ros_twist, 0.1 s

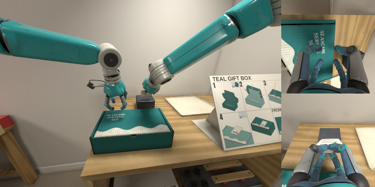R 663 -99 169, 82 6 -56, -36 -72 -60, 1, tips 0 -7 122, 9 0 121, 0 7 123, -7 0 122. L 562 57 139, 32 -1 -95, 68 70 22, 44, tips 0 29 123, 29 0 123, 0 -29 123, -29 0 123. Base. Camera 169 -9 337, 93 -9 -35, -10 -100 0

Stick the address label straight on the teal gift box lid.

right_twist: {linear: {x: -0.232, y: 0.061, z: 0.095}, angular: {x: 0.03, y: -0.23, z: -0.04}}
right_gripper: {position: 0.000}
right_thumb: {thumb_x: 0.000, thumb_y: 0.000, thumb_z: 0.000}
right_index: {index_x: -0.016, index_y: 0.000, index_z: -0.007}
right_middle: {middle_x: 0.000, middle_y: -0.019, middle_z: -0.014}
right_ring: {ring_x: 0.010, ring_y: 0.000, ring_z: -0.010}
left_twist: {linear: {x: 0.000, y: 0.000, z: 0.000}, angular: {x: 0.00, y: 0.00, z: 0.00}}
left_gripper: {position: 0.044}
left_thumb: {thumb_x: 0.000, thumb_y: 0.000, thumb_z: 0.000}
left_index: {index_x: 0.000, index_y: 0.000, index_z: 0.000}
left_middle: {middle_x: 0.000, middle_y: 0.000, middle_z: 0.000}
left_ring: {ring_x: 0.000, ring_y: 0.000, ring_z: 0.000}
cmd_vel: {linear: {x: 0.000, y: 0.000}, angular: {z: 0.00}}
